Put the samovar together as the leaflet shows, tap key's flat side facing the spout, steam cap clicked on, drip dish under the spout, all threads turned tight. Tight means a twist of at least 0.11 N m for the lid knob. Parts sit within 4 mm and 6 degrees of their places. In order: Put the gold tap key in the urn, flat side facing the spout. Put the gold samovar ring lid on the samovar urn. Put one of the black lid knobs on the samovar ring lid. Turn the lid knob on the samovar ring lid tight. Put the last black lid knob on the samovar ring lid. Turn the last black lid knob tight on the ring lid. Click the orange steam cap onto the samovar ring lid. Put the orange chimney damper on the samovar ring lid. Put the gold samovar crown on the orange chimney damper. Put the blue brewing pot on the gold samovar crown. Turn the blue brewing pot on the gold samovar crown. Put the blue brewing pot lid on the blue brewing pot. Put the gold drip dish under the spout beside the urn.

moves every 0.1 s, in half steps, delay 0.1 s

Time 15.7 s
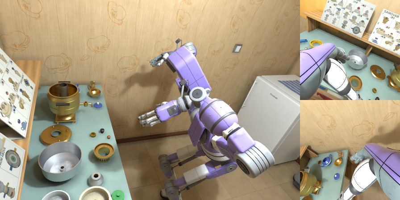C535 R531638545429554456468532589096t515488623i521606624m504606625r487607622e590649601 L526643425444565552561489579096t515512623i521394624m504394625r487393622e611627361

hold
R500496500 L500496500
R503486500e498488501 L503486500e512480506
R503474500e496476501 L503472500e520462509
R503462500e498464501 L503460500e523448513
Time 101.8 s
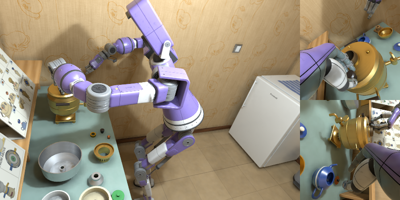C535 R421683568436576512482500402014t515526624i515567625m506544575r490541566e516632623 L408672484500600500542500409017t516469624i524438625m506438625r490457556e472626414

Lt497489497i499505499m500506498
Lt498490497i499504498
Lt500496499i500502499m500503499
L500500500499498498500t501500500i500499500m500500499r500501501
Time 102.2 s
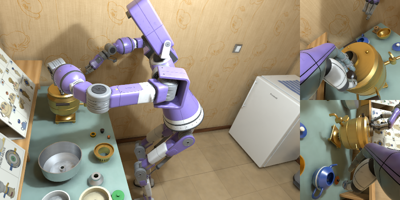C535 R421683568436576512482500402014t515526624i515567625m506544575r490541566e516632623 L408672484500600500542500409018t515470624i524438625m506437626r490457555e472626414

L500500500499496498500t501501500m500499500
L500500500500494500500t501501500i500498500m500498500
L500500500500468500500t500502500i500497500m500498500
L500500500500436500500t500504500i500495500m500495500
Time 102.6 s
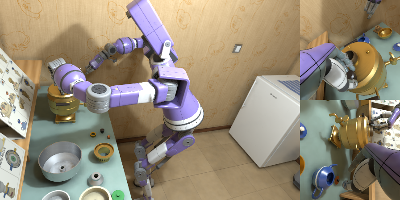C535 R421683568436576512482500402014t515526624i515567625m506544575r490541566e516632623 L408672484501600500546499411021t516472624i524436625m506435626r490457556e472626414

L500498500500418500500r500501504
L501500502500412500500r500501505e500482500
L501500502500408500500i500499500r500501505
L500500503500404500500r500501505
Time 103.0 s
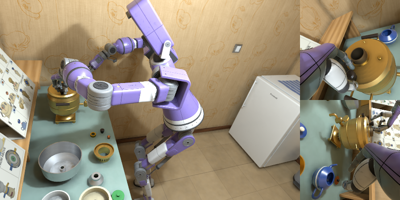C535 R421683568436576512482500402014t515526624i515567625m506544575r490541566e516632623 L409672484501600500591499459029t515476624i524432625m506431626r490459561e473621412

L498498501498402501500r500501505
L498500501498400501500
L498500501498400501500e470490575
L498500501498400501500e470486588
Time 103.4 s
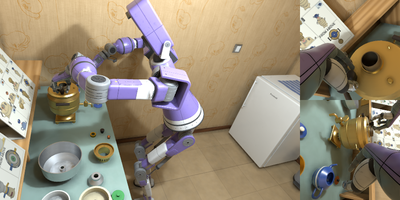C535 R421683568436576512482500402014t515526624i515567625m506544575r490541566e516632623 L408672484500600501596499527030t515476624i524431625m506431626r490460566e468619424

L500500500497400500500
L501500502499400498500e478502597
L503502500499402498500
L503502500499400498500e491492601
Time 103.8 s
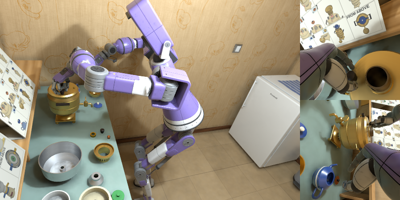C535 R421683568436576512482500402014t515526624i515567625m506544575r490541566e516632623 L408671484500600500556500583030t515476624i524431625m506431626r490460566e464618442

L503502500499418498500
L501496502497454500500e501490553
L503500500499486498500
hold
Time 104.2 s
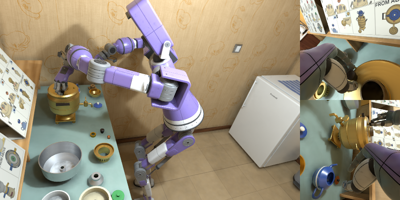C535 R421683568436576512482500402014t515526624i515567625m506544575r490541566e516632623 L408671484501600499521501598030t515476624i524431625m506431626r490460566e463617454

hold
Lt500495500i499505500m500506500
L498502501
Lt500495500m500506500
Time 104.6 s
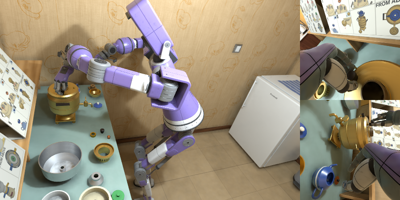C535 R421683568436576512482500402014t515526624i515567625m506544575r490541566e516632623 L408672484501600499521500598023t515472624i524435625m506435626r490460566e463617454

Lt500495500i500505500m500506500
Lt500501500m500503500
Lt500497499i500501500m500502499
Lt500490497i499503498m500504497r500500498
Lt501483495i499505498m500507497r500500497
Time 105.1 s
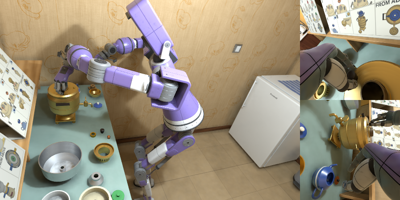C535 R421683568436576512482500402014t515526624i515567625m506544575r490541566e516632623 L408672484501600499522500598019t515472624i524437625m506438626r490460565e463617454

L500500500500510500500t501482495i499507498m500508497
L500500500500530500500i499508498m500508497r500500497
L499500498501558502500m500509496r500500497
L500500500503584500500t501484495
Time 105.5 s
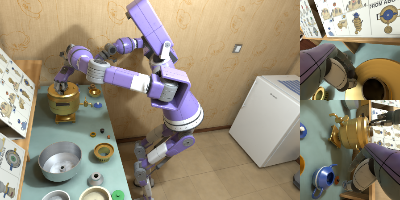C535 R421683568436576512482500402014t515526624i515567625m506544575r490541566e516632623 L408672485500600499542500591017t515470624i524437625m506438625r490460561e464616448

L500500500502598499500r500500497e515478406
L500500500500606500500
L502500499500604500500e525492406
L502500499502604499500r500499498
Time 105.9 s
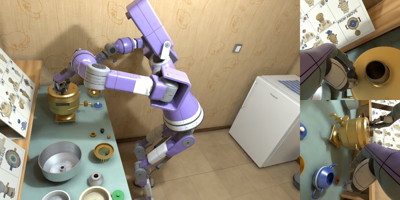C535 R421683568436576512482500402014t515526624i515567625m506544575r490541566e516632623 L408672484500600499592500540017t516470624i524437625m506438625r490460559e467613429

L500500500502606499500e531508417
L500500500502608499500
L500500500502604499500r500499499
L500500500502598499500e519524459
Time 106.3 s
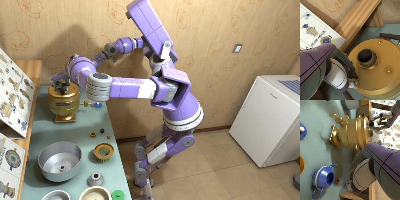C535 R421683568436576512482500402014t515526624i515567625m506544575r490541566e516632623 L408672484501600499594499467017t516470624i524437625m506438625r490458557e473615414

L499500498502592499500
L499500498502588499500
L499500498502588499500
L500500500503568500500e488548517
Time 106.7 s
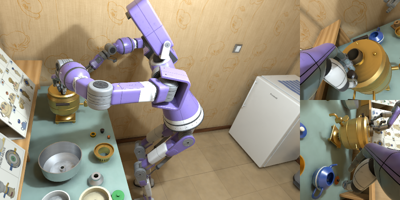C535 R421683568436576512482500402014t515526624i515567625m506544575r490541566e516632623 L408672484501600499555499417017t516470624i524437625m506438625r490458556e473622413

L500500500503534500500
L500500500
hold
Lm499508497r500499499
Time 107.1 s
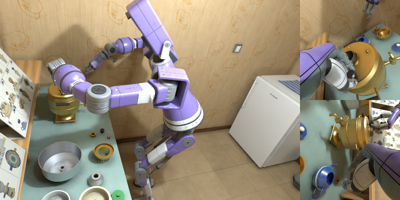C535 R421683568436576512482500402014t515526624i515567625m506544575r490541566e516632623 L408672484500600500543500409017t516470624i524437625m506438625r490457556e472626414

Lt500492498i499504499m500504499
Lt500501500i500499500m501500500r500501500
L500500500500498500500m501499500r500501501
L500500500500496500500t500501500i500498500m500498500
L500500500499474498500t500501500i500498500m500498500
L500500500497442500500t500503500i500497500m500497500
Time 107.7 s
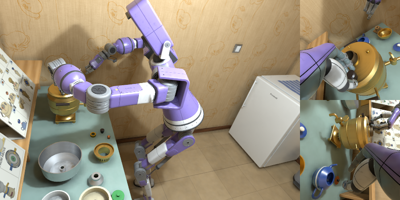C535 R421683568436576512482500402014t515526624i515567625m506544575r490541566e516632623 L408672484501600500549499413022t516472624i524435625m507436626r490458557e473626413

L500500500498418501500t500505500i500496500m500495500r500501504
L501500502501412502500t500503500r500501505
L500500500501408502500t499501500r500502506
L498500501500404500500r500501505e485472532
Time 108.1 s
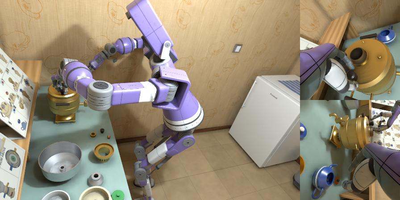C535 R421683568436576512482500402014t515526624i515567625m506544575r490541566e516632623 L408672484501600500590499456030t516476624i524431625m507431626r490459561e474619412

L498498501500402500500r500500504
L498498501500400500500r500500503
L500500500498400501500e470486575
L500500503498400501500
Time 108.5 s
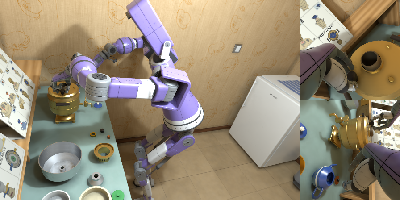C535 R421683568436576512482500402014t515526624i515567625m506544575r490541566e516632623 L408672484501600501599499514030t515476624i524431625m507431626r490460566e470616420

L498500501497400500500
L501502502499400498500e478504594
L503502500499398498500
L503500500499402498500e489508596
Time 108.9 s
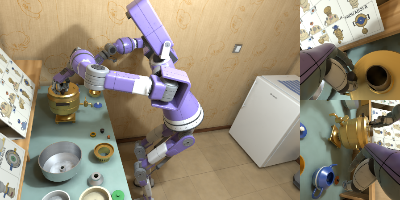C535 R421683568436576512482500402014t515526624i515567625m506544575r490541566e516632623 L408671484500600500559500581030t515476624i524431625m507431626r490460566e464616442

L503502500499412498500e494506592
L501500502499448498500
hold
hold
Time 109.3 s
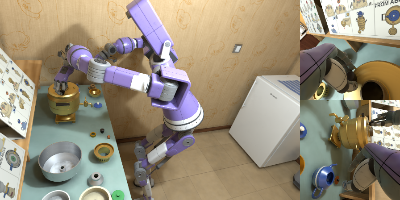C535 R421683568436576512482500402014t515526624i515567625m506544575r490541566e516632623 L408672484501600500521500598030t515476624i524431625m507431626r490460566e463617454

hold
L500500500500500500500t500496500i500504500m500505500
Lt500495500i500505500m500506500
Lt500495500i500505500m500506500
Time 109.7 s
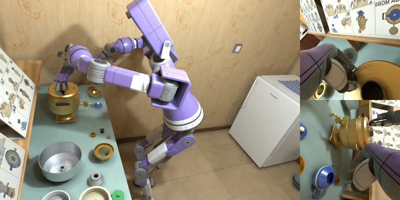C535 R421683568436576512482500402014t515526624i515567625m506544575r490541566e516632623 L408672484501600500521500598026t515474624i524433626m507433626r490460566e463617454

Lt500500499i500505500m500506500
Li500505500m500506500
Li500506500m500501499
Li500506500
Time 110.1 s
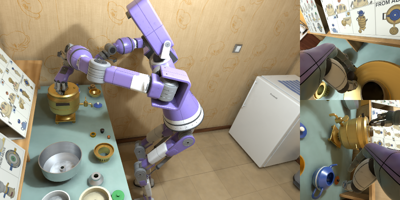C535 R421683568436576512482500402014t515526624i515567625m506544575r490541566e516632623 L408672484501600500521500598021t515474624i524439626m507438626r490460566e463617454

Lt500500501i500504500
Lt501495500i499502499m499506499r500500499
Lt501488498i498505498m499509498r500500497
L501500502500506500500t501489497m499507498
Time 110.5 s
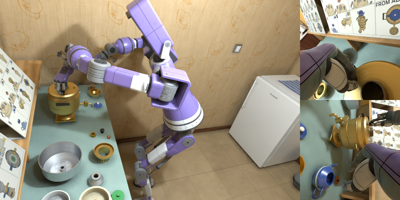C535 R421683568436576512482500402014t515526624i515567625m506544575r490541566e516632623 L408672484501600500521500598019t515474625i524441626m506439626r490460565e463617454

L501500502500526500500t501488497i499506498r500500497
L500500500500552500500m500506497r500500497
L498500501500578500500t500489497e508474427
L500500500500596500500t499488497r500500497
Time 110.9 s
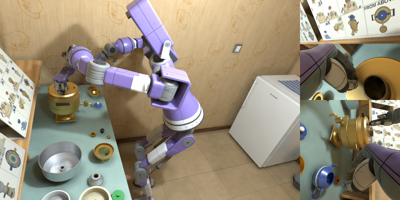C535 R421683568436576512482500402014t515526624i515567625m506544575r490541566e516632623 L408672484501600499553500585018t516473624i524441626m506440625r490460561e464614445

L502500499502604499500t499486496i499507497m500507497r500499497
L502500499502608499500t499485496i499508497m500508497e526490398
L500500500502606499500t499483495r500499498
L500500500502606499500i498508497r500499498
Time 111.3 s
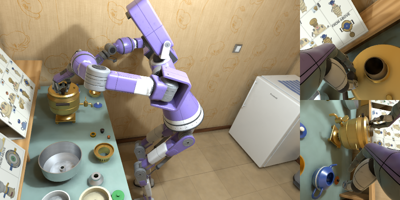C535 R421683568436576512482500402014t515526624i515567625m506544575r490541566e516632623 L408672485501600499594500535017t516473624i524441625m506440625r490459558e467612430

L500500497502606499500e532514421
L500500497503606500500r500499499
L500500497503600500500
L499500496502592499500
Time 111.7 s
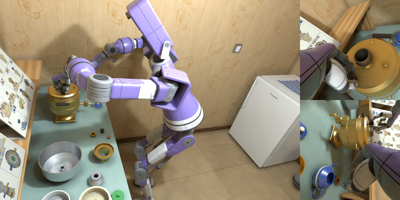C535 R421683568436576512482500402014t515526624i515567625m506544575r490541566e516632623 L409672485500600499589499454017t516472624i524441625m507440626r490458556e474616413

L499500496502588499500
L496500495502588499500
L496500495502574499500e488550520
L499500496502540499500t499485496m499509496r500499499
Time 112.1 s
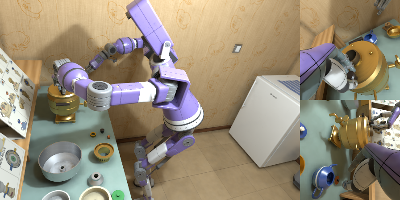C535 R421683568436576512482500402014t515526624i515567625m506544575r490541566e516632623 L408672485500600499547499412017t516472624i524440625m507439626r490458556e473624414

L499500496502512499500
hold
hold
L500500500500500500500
hold
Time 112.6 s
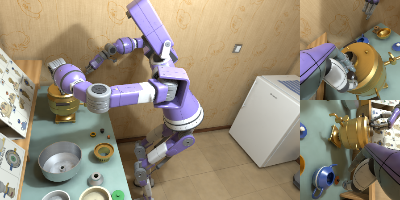C535 R421683568436576512482500402014t515526624i515567625m506544575r490541566e516632623 L408672485500600500542500409017t516472624i524440625m506439625r490457555e472626414

hold
hold
L500500500500500500500t498485495
hold
hold
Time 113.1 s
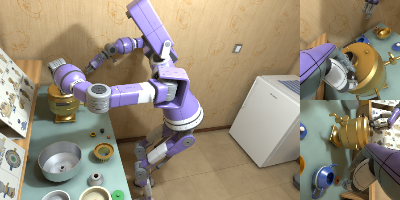C535 R421683568436576512482500402014t515526624i515567625m506544575r490541566e516632623 L408672485499600500542500409017t515473624i524441625m506440625r490457555e472626414

hold
L500500497499498498500t499488497i499506498m500507497
L499500496500498497500t500496499i500502499m500502499
L499500496500496497500t500501500i500499500m500499500
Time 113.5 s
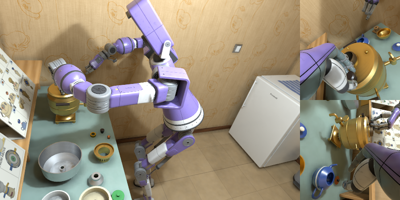C535 R421683568436576512482500402014t515526624i515567625m506544575r490541566e516632623 L408672485500600500542500409018t515473624i524441625m506439625r490457555e472626414

L499500496499490498500i500499500m500499500
L499500496499462498500t500502500i499499500m500499500
L499500498500432500500t500503500i499498500m500499500
L500500500498414501500t500505500i499494499m500494499r500501502
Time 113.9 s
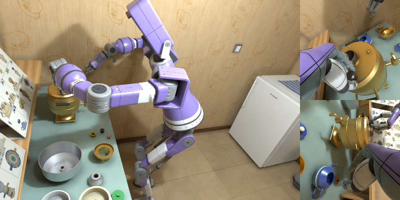C535 R421683568436576512482500402014t515526624i515567625m506544575r490541566e516632623 L408672484501600500559499419022t515474624i524437626m506437626r490457555e474623412

L500500500498412501500t500502500i500492499m500492499r500501505e498484504
L501498502500408500500t500500501i500492500m500495500r500501505
L500500503501404502500i500497500r500501505
L500498503501400502500i500501500r500501505
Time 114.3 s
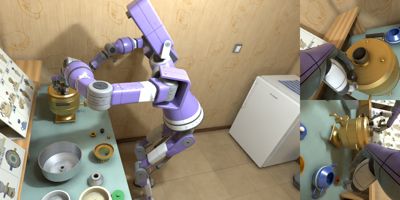C535 R421683568436576512482500402014t515526624i515567625m506544575r490541566e516632623 L408672484501600500595499469033t515477624i523429625m506430625r490458560e472620415

L498500501500400500500t500499500r500501505e470486568
L498500501497400500500r500501503
L500500503497400500500r500501502e471484589
L501500502499402498500
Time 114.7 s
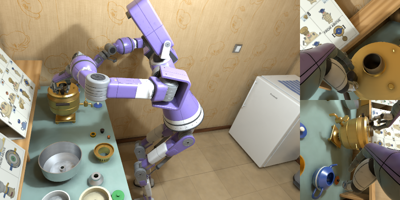C535 R421683568436576512482500402014t515526624i515567625m506544575r490541566e516632623 L408672484500600500592500539031t515476625i524431625m506430626r490459565e466618429

L501500502499400498500
L503504500499400498500e483508601
L502502503497402500500e494488602
L501498502497426500500
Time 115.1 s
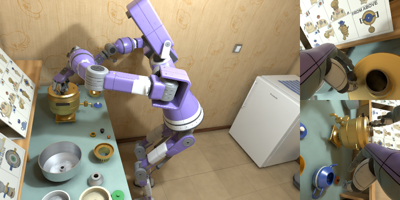C535 R421683568436576512482501402014t515526624i515567625m506544575r490541566e516632623 L408672484500600500545499589030t515476625i524431625m506430626r490460566e463618449

L502498503499464498500
hold
L502500499500500500500
hold
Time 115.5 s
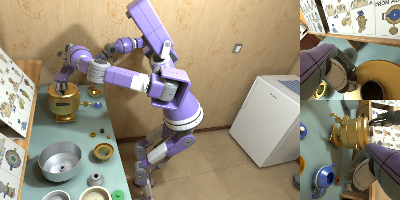C535 R421683568436576512482500402014t515526624i515567625m506544575r490541566e516632623 L408672484501600500521500598030t515476625i524431625m506430626r490460566e463618454

Lt500499500m500501500
Lt500495500i500504501m500505500
Lm500505500
Lt500495500i500505500m500506500
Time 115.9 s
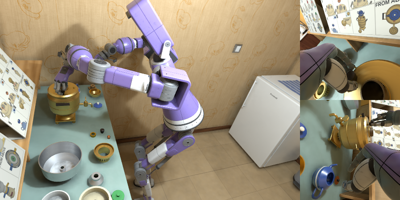C535 R421683568436576512482500402014t515526624i515567625m506544575r490541566e516632623 L408672484501600500522500598026t515473625i524432626m506433626r490460566e463618454

Lt500495500i500507500m500506500
Lt500500499i500507500m500506500
Lt500498499i500502499m500502499
Lt501491498i499503499m500504498r500500499
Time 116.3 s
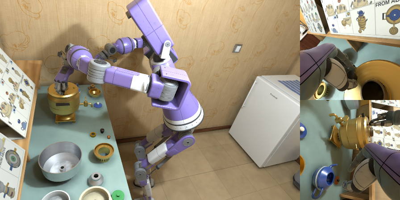C535 R421683568436576512482500402014t515526624i515567625m506544575r490541566e516632623 L408672484501600500522500598020t515473625i524438626m506438626r490460566e463618454

Lt501482496i499504498m500505497r500500497
Lt502479494i499507497m500508496
Lt501481494i499508497r500500497
L499500498500514500500i499509497m499510496r500500497
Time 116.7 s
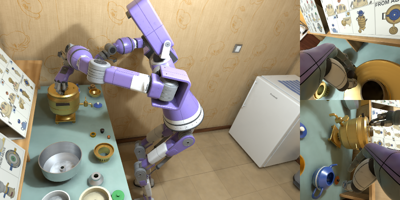C535 R421683568436576512482500402014t515526624i515567625m506544575r490541566e516632623 L408672485501600500522500598017t516470624i524438625m506437625r490460563e463618454

L499500498500536500500
L499500498500562500500r500500497e504480441
L500500500500586500500
L500500500502600499500r500499497e516476405
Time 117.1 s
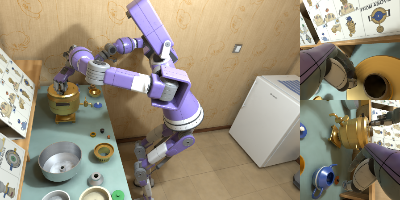C535 R421683568436576512482500402014t515526624i515567625m506544575r490541566e516632623 L408672485500600499558500581017t516470624i524438625m505438625r490460560e464615443

L500500500502608499500
L502500499502610499500
L502500499502608499500r500499498e529504408
L502500499502606499500
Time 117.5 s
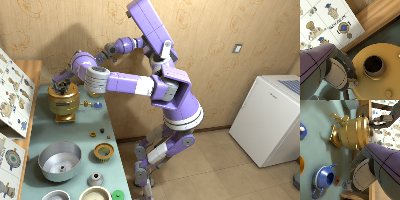C535 R421683568436576512482500402014t515526624i515567625m506544575r490541566e516632623 L408672484501600499598499518017t516470624i524438625m505438625r490459557e469613423

L502500499502606499500e531510429
L500500500503602500500r500499499
L500500500503596500500
L499500498503590500500
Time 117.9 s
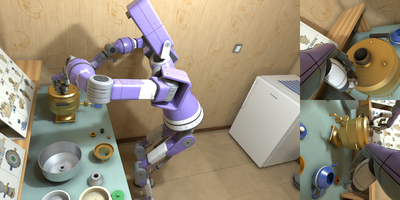C535 R421683568436576512482500402014t515526624i515567625m506544575r490541566e516632623 L409672485500600499586499448017t516470624i524438625m505438625r490457556e474616412

L499500498502588499500
L497500500502586499500e488552517
L500500500502562499500
L501500502502528499500
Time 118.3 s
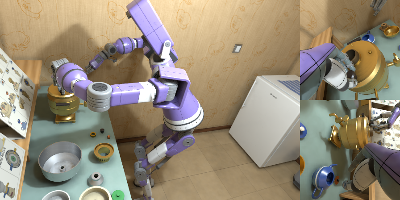C535 R421683568436576512482500402014t515526624i515567625m506544575r490541566e516632623 L408672484500600499545499411017t516470624i524438625m505438625r490457555e473625414

hold
L500500500502500499500
L500500500
hold
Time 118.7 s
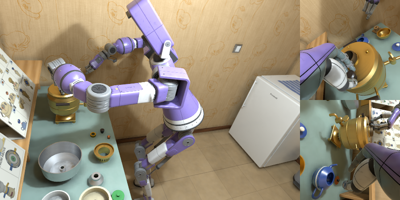C535 R421683568436576512482500402014t515526624i515567625m506544575r490541566e516632623 L408672484501600500542500409017t516470624i524438625m505438625r490457555e472626414

Lt500485496i498508498m500508497
Lt500494498i499503499m500503499
Lt500501500i500499500m500499500
L500500500500498500500t500501500
L500500500500494500500t500501500i500498500m500498500
L500500500498468501500t500502500i500498500m500498500
L500500500498436501500t500504500i500495500m500495500r500500501
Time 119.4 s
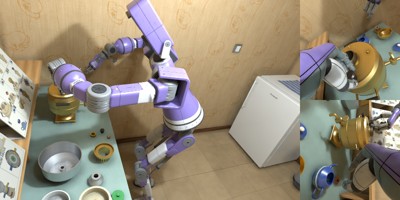C535 R421683568436576512482500402014t515526624i515567625m506544575r490541566e516632623 L408672484501600500551499414022t516473625i524436625m505435626r490457555e473625413

L500500500500418500500t500504500i500495500m500495500r500502505
L501500502500412500500t500502500m501496500r500501505e500488500
L498500501500408500500r500501505
L498500501500404500500r500501506
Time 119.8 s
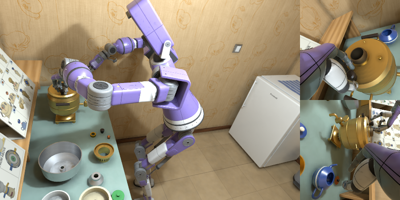C535 R421683568436576512482500402014t515526624i515567625m506544575r490541566e516632623 L408672484501600499591499459030t516476625i524431625m506430626r490459560e473621412

L498498501500402500500
L498500501498400501500
L500500500498400501500e470490575
L501500502498400501500r500500501e470486588
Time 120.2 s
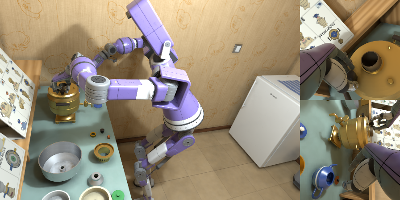C535 R421683568436576512482500402014t515526624i515567625m506544575r490541566e516632623 L408672484500600500596500527030t516476625i524431625m506430626r490460565e468619424

L500500500499400498500e475488591
L500502500499400498500
L501500502499402498500
L504504502498400497500e491496604
